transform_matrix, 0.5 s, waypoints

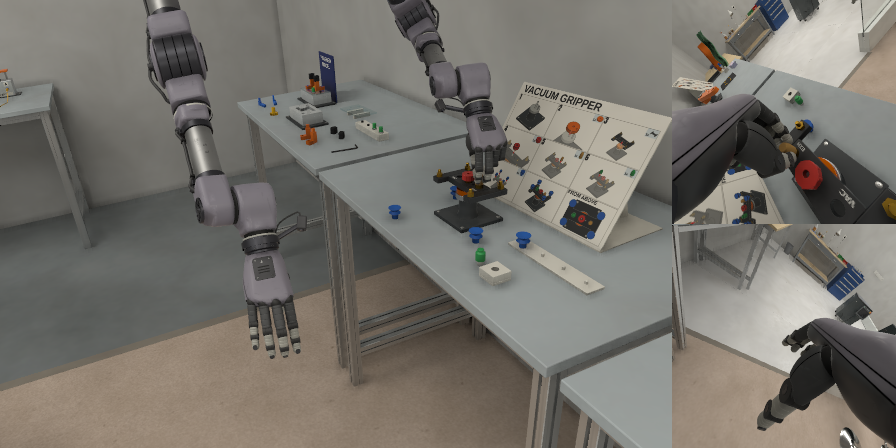R 615 -95 43, 0 0 -100, 100 0 0, 96, tips 15 -12 123, 26 105 124, 5 106 125, -16 106 122, -40 102 103. L 321 414 126, 0 1 -100, -99 15 0, 11, tips 16 -33 124, 22 -59 125, 5 -59 125, -12 -41 57, -27 -38 53. Base. Camera 1408 -143 640, -87 17 -46, 23 97 -8
right matrix: 0.000 1.000 0.000 0.615 1.000 0.000 0.000 -0.095 0.000 0.000 -1.000 0.043; gripper: 0.096; thumb: 0.015 -0.012 0.123; index: 0.026 0.105 0.124; middle: 0.005 0.106 0.125; ring: -0.016 0.106 0.122; little: -0.040 0.102 0.103
left matrix: -0.151 -0.989 -0.002 0.321 -0.989 0.151 0.012 0.414 -0.012 0.004 -1.000 0.126; gripper: 0.011; thumb: 0.016 -0.033 0.124; index: 0.022 -0.059 0.125; middle: 0.005 -0.059 0.125; ring: -0.012 -0.041 0.057; little: -0.027 -0.038 0.053
base: 0.000 0.000 0.000

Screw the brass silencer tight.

right matrix: 0.000 1.000 0.000 0.615 1.000 0.000 -0.001 -0.096 -0.001 0.000 -1.000 0.043
left matrix: -0.910 -0.414 -0.002 0.320 -0.414 0.910 0.004 0.416 0.001 0.004 -1.000 0.126; gripper: 0.000; thumb: 0.016 -0.048 0.119; index: 0.021 -0.053 0.122; middle: 0.005 -0.050 0.121; ring: -0.012 -0.042 0.056; little: -0.027 -0.039 0.052
